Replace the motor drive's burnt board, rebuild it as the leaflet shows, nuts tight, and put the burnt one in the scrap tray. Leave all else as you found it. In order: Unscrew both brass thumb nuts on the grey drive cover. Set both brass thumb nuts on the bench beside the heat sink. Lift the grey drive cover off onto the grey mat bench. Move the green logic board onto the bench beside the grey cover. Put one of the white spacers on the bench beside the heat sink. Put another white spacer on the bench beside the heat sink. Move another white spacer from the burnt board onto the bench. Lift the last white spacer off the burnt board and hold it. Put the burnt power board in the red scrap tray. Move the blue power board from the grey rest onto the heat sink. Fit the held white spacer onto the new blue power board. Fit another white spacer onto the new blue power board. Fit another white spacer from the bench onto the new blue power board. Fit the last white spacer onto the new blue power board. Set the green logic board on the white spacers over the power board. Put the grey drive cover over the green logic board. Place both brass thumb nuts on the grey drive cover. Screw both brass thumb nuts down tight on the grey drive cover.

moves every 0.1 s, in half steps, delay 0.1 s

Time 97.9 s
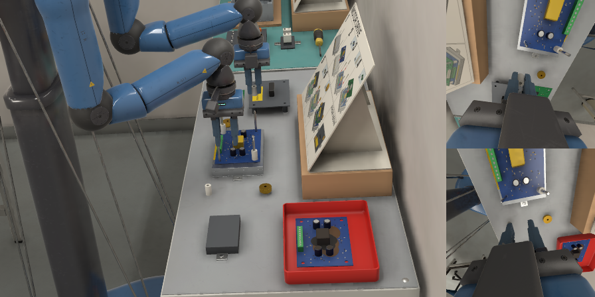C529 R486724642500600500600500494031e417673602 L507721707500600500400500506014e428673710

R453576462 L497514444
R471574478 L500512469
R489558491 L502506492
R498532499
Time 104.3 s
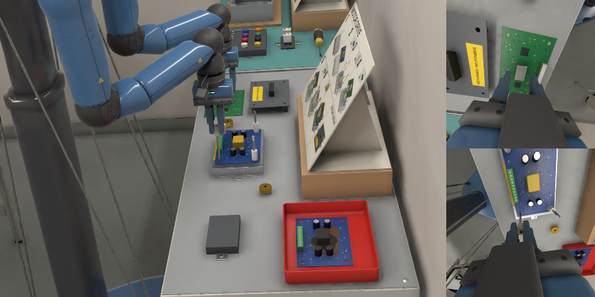C529 R482723659500600500600500494014e422673606 L485743759500600499400500506042e426673707

hold
L502500501
hold
hold
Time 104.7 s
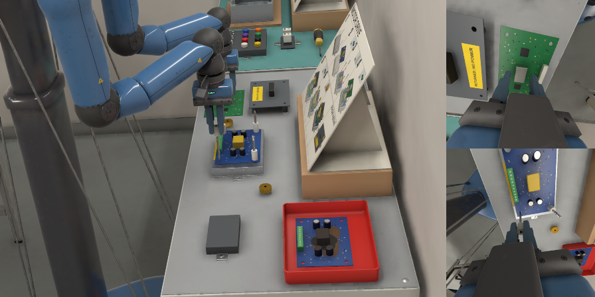C529 R482723659500600500600500494014e422673606 L485744759500600500400500506042e426673707

hold
R498506499 L500516500
R498514499 L500532500
R500518500 L500530500
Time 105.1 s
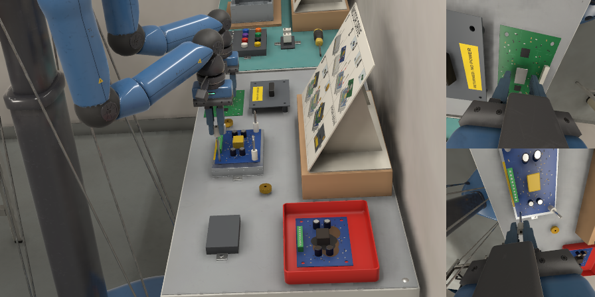C529 R482724659500600500600500494014e422673606 L485747759500600500400500506042e426673707

R500516500 L500520500
R500510500 L500510500
hold
hold
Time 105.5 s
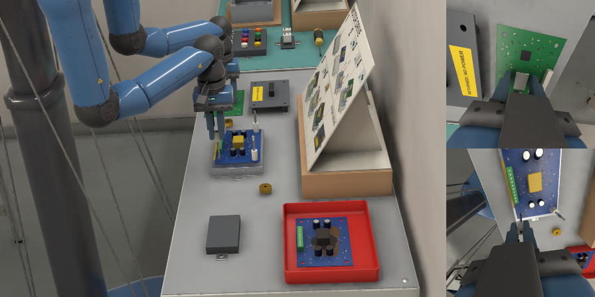C529 R482727659500600500600500494014e422673606 L485750759500600500400500506042e427673708

hold
R500522500 L500500500
R500546500
R500556500
R500556500
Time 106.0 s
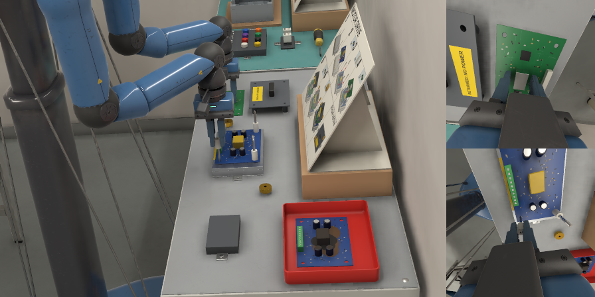C529 R482733659500600500600500494014e422673606 L485751759500600500400500506042e427673708

R500542500
R500524500
R500510500
hold
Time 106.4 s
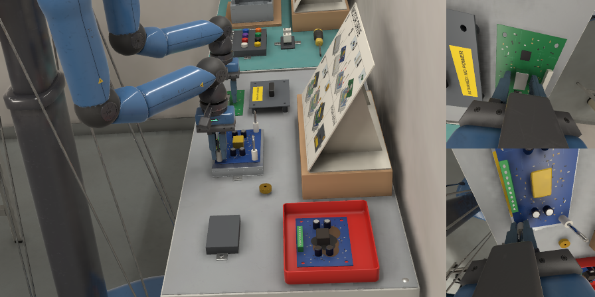C529 R482741659500600500600500494014e422673606 L485751759500600500400500506042e427673708

R500500500500500500517 L500500500500500500460
L500500500500500500460
L500500500500500500460
hold
L500500500500500500461
hold
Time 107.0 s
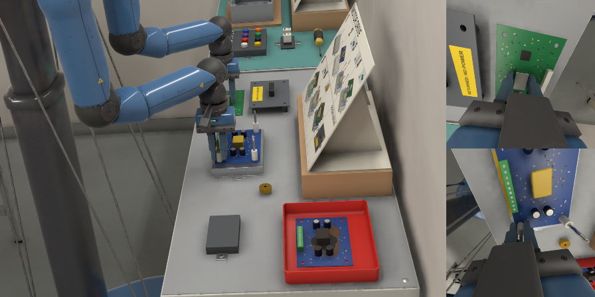C529 R482741659500600500600500494023e422673606 L485751759500600500400500506025e427673708

hold
hold
R500474500 L500496500
R500448500 L500486500
R500434500 L500454496
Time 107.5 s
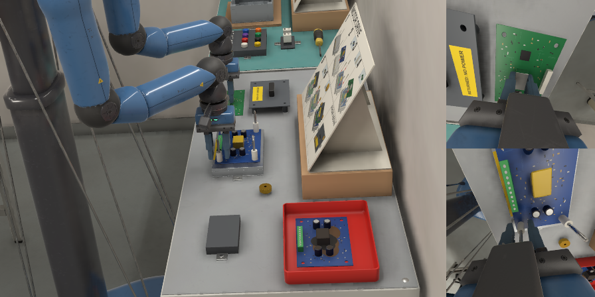C529 R482739659500600500600500494031e422673606 L486750759500600500400500506023e427673708

R500432496 L501424487
R509442473 L503410469
R522460445 L503412448
R532472424 L509424428
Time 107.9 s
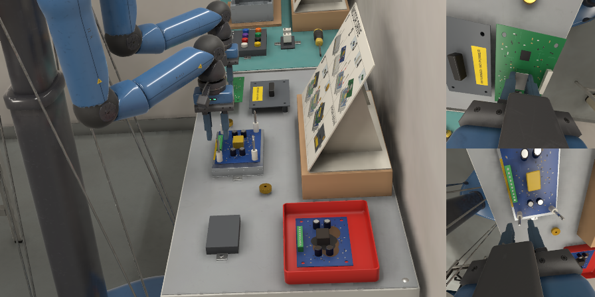C529 R483725656500600500600500494031e422673605 L486736756500600500400500506023e424673705

R537480412 L511440413
R532486421 L510456403
R525490443 L511470397
R513494471 L512484395
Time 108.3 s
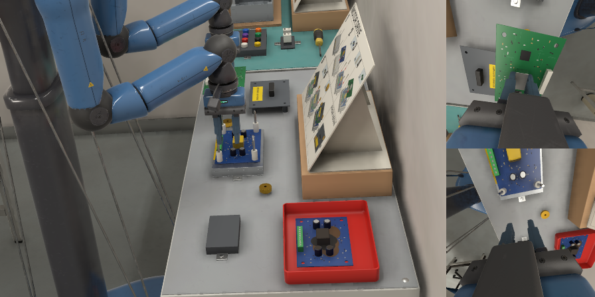C529 R490720639500600500600500494031e420673603 L488722738500600501400500506023e416672704

L511492394
R500500500 L512496392
L513498391
L513500391
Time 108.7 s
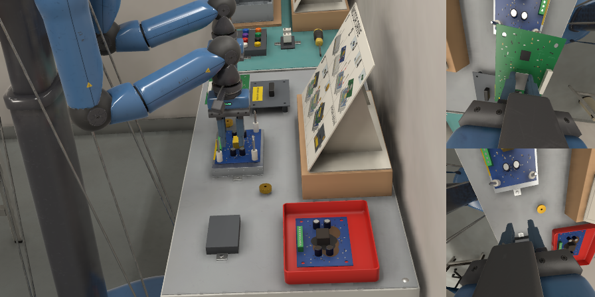C529 R492719635500600500600500494031e420673603 L491720715500600501400500506023e412672708

L513502391
L513502391
L512502395
L512508411
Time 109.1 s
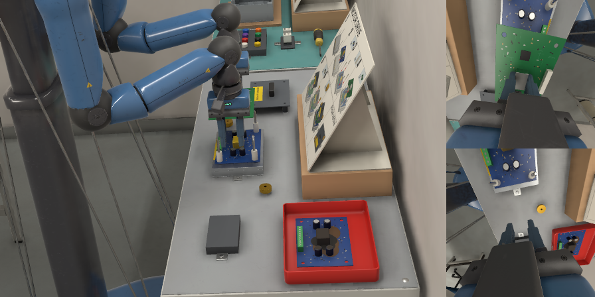C529 R492720635500600500600500494031e420673603 L494720688500600501400500506023e420673713

L508514432
L504512463
hold
L500502500
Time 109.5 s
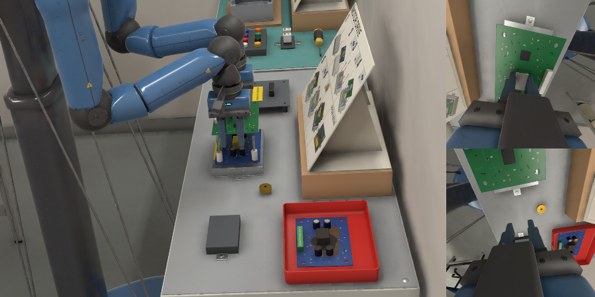C529 R492720635500600500600500494031e420673603 L495722676500600500400500506023e424673712

hold
hold
hold
hold
L498508499
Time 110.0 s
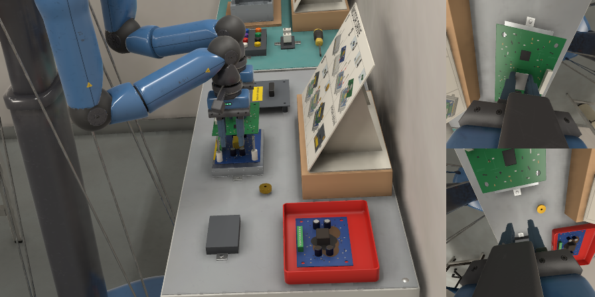C529 R492720635500600500600500494031e420673603 L495722677500600500400500506023e424673712

L498514499
L498516499
L500514500
L500510500
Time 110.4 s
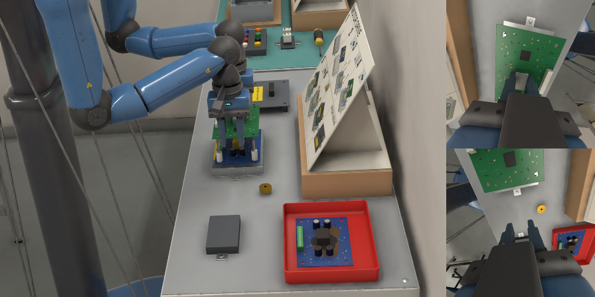C529 R492720635500600500600500494031e420673603 L495725676500600500400500506023e424673712

L500502500
hold
hold
L500526500
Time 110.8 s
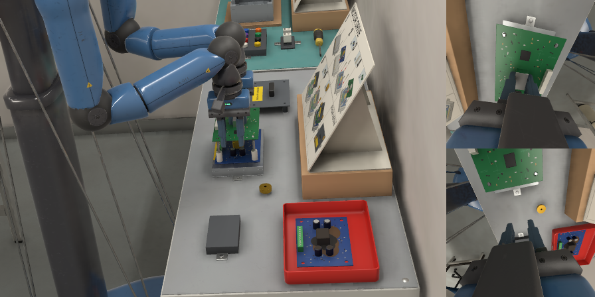C529 R492720635500600500600500494031e420673603 L495726676500600500400500506023e424673712

L500548500
L500544500
L500530500500500500519
L500516500
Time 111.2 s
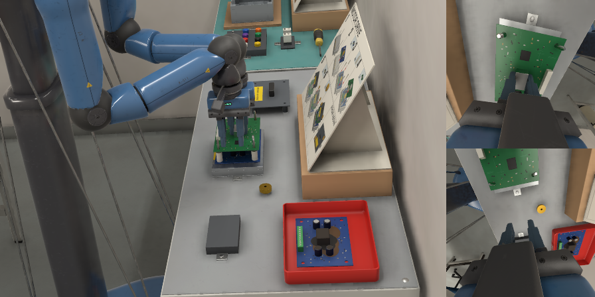C529 R492720635500600500600500494031e420673603 L495735676500600500400500506023e424673712

hold
hold
hold
hold
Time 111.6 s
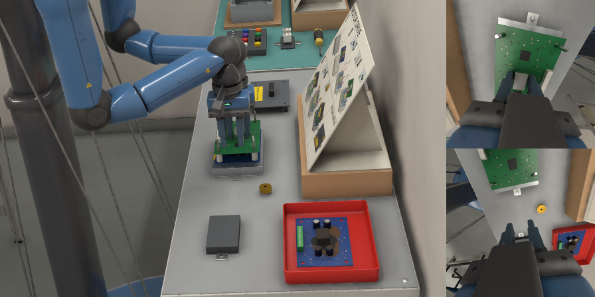C529 R492720635500600500600500494031e420673603 L495736676500600500400500506041e424673712

hold
hold
L500480500500500500492
L500464504
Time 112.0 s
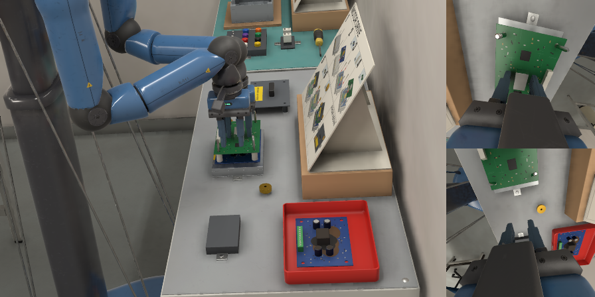C529 R492720635500600500600500494031e420673603 L495735676500600500400500506042e424673712

L500462526
L500470554
L501482578
L501494594
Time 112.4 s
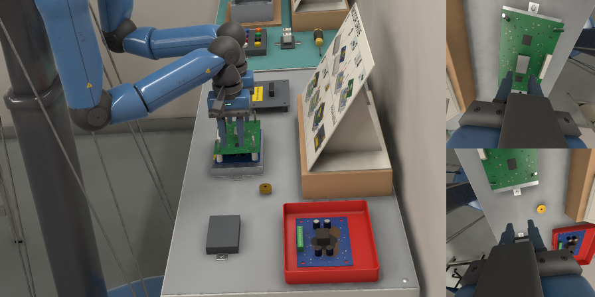C529 R492720635500600500600500494031e420673603 L495728685500600500400500506034e421673713

L504500601
L507500603
L514500600
L520500599
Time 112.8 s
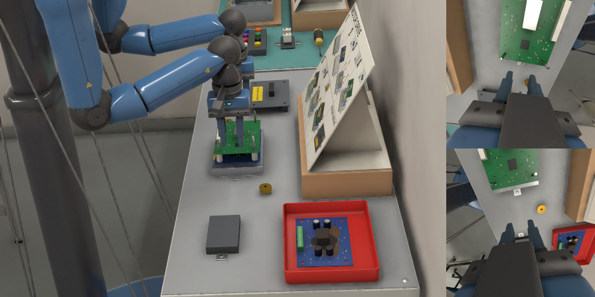C529 R492719635500600500600500494031e420673603 L496727707500600499400500506034e417672711

L527500598
L532500597
L540500595
L547500592
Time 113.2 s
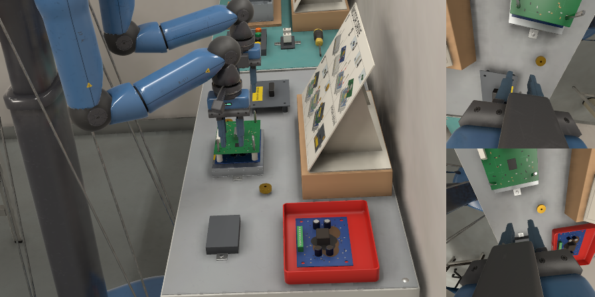C529 R492720635500600500600500494031e420673603 L503728728500600499400500506034e424673708

L551502590
L553504586
L555514583
L552526576
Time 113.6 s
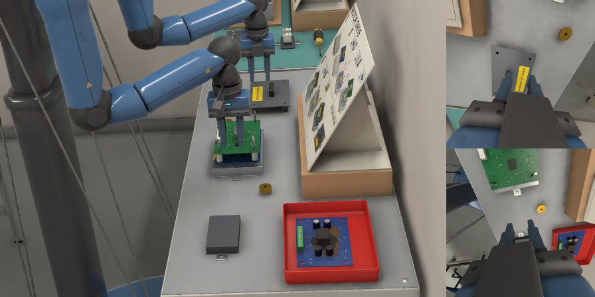C529 R492720635500600500600500494031e420673603 L514729747499600499400499506034e439673714

L536536552501500498500
L519540526
L506526509
hold
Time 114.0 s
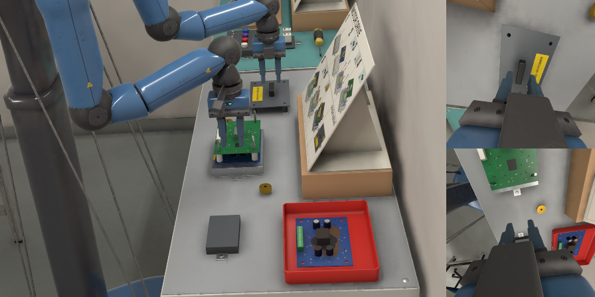C529 R492720635500600500600500494031e420673603 L521736757500600499400500506034e450670720

L498500499
hold
hold
hold
